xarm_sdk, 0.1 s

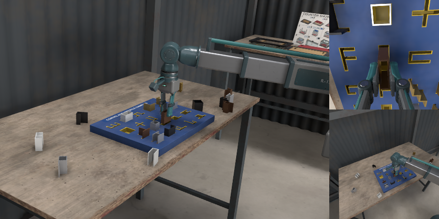R 704 317 925, 0 -1 -100, 100 -1 0, 14. Base. Camera -9 1518 1465, 48 -80 -36, -84 -53 6
arm.set_servo_cartesian([704.1, 316.8, 925.0, -179.8, 0.4, 89.2])
arm.set_gripper_position(122)
base.move(0.0, 0.0, 0.0)

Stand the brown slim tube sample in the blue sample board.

arm.set_servo_cartesian([704.6, 315.9, 916.0, -180.1, 0.2, 89.5])
arm.set_gripper_position(0)
